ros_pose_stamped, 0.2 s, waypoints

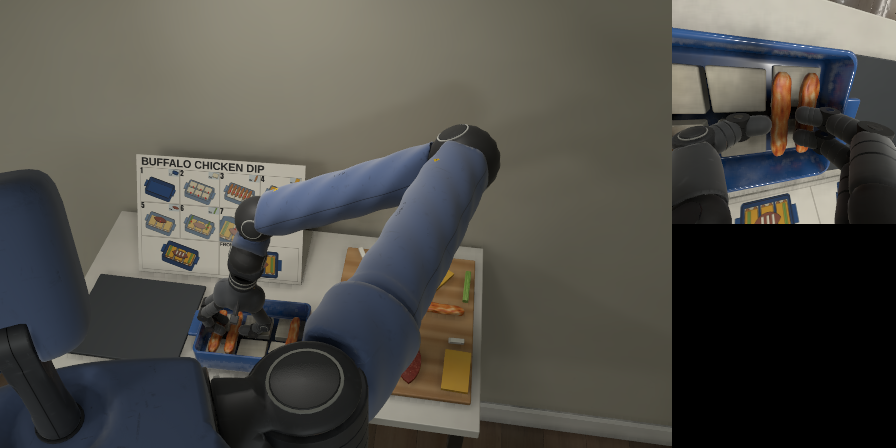R 679 -192 42, 10 23 -97, 39 89 25, 26, tips 0 -26 158, 15 22 160, -15 22 160. Camera -334 -163 1332, 69 -19 -70, -28 -96 -2
pose: {position: {x: 0.6795, y: -0.1918, z: 0.0420}, orientation: {x: 0.206, y: 0.971, z: 0.121, w: 0.024}}
gripper: {position: 0.0261}
thumb: {thumb_x: 0.0000, thumb_y: -0.0264, thumb_z: 0.1582}
index: {index_x: 0.0152, index_y: 0.0222, index_z: 0.1598}
middle: {middle_x: -0.0152, middle_y: 0.0222, middle_z: 0.1598}

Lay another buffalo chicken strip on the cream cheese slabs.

pose: {position: {x: 0.6786, y: -0.1917, z: 0.0465}, orientation: {x: 0.205, y: 0.971, z: 0.121, w: 0.024}}
gripper: {position: 0.0272}
thumb: {thumb_x: 0.0000, thumb_y: -0.0258, thumb_z: 0.1586}
index: {index_x: 0.0152, index_y: 0.0239, index_z: 0.1601}
middle: {middle_x: -0.0152, middle_y: 0.0230, middle_z: 0.1595}
